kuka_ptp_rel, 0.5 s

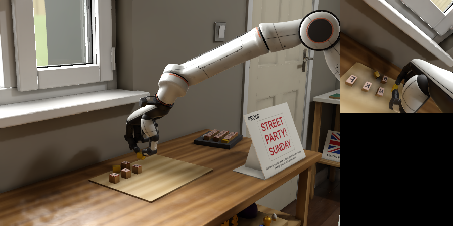R joints -9 33 84 -43 40 42, 796 64 803, 0 0 -100, 93 -37 0, 6, tips 24 46 155, 26 85 157, 9 63 94, -14 60 84, -30 58 76. Torso joints 349. Base. Camera 179 1162 1218, 42 -88 -21, -90 -43 1

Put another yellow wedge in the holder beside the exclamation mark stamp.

PTP_REL {A1 9.62, A2 -6.01, A3 7.97, A4 14.26, A5 -8.26, A6 -18.76}
GRIP(0.0)
SET_thumb({thumb_x -0.1, thumb_y 3.0, thumb_z -1.8})
SET_index({index_x -0.2, index_y -2.1, index_z -0.9})
SET_middle({middle_x 0.0, middle_y 1.0, middle_z -3.5})
SET_ring({ring_x 0.1, ring_y 0.8, ring_z -2.2})
SET_little({little_x -0.9, little_y 1.3, little_z -2.1})
